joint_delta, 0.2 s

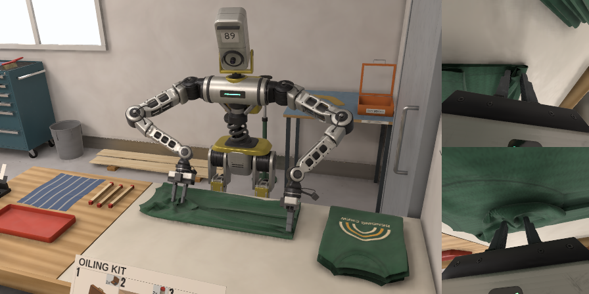R joints 69 45 -117 118 -164 66 103, 407 -171 840, 56 0 -83, 1 100 0, 34. L joints 65 63 -104 100 -144 40 158, 469 324 827, 50 0 -87, 87 0 50, 22. Torso joints 487. Base. Camera 1728 499 1729, -86 -30 -40, -31 95 -4

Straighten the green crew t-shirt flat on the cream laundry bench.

R507501502505513505493503 L499502500503498500501500 B500500500
